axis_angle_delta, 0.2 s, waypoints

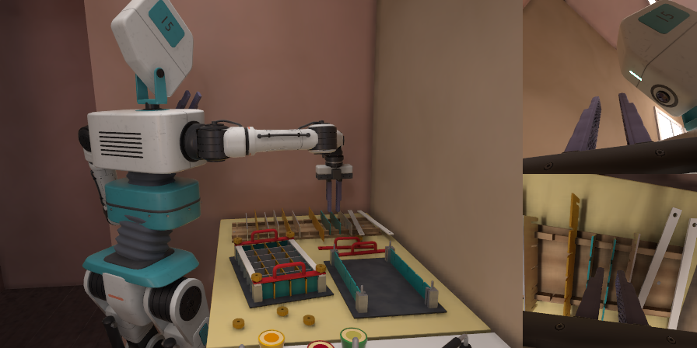R 547 -414 897, 1 0 -100, 54 -84 0, 20. L 233 -26 1330, -14 -65 74, -92 36 14, 30. Base. Camera -838 -883 1347, 85 48 -21, 48 -87 -3

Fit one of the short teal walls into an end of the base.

right position: -0.1 -0.1 -2.2; rotation: 0.79 0.14 0.60 0.5
left position: 0.0 0.0 0.0; rotation: -0.73 -0.60 -0.33 0.4
base: 0.0 0.0 0.0
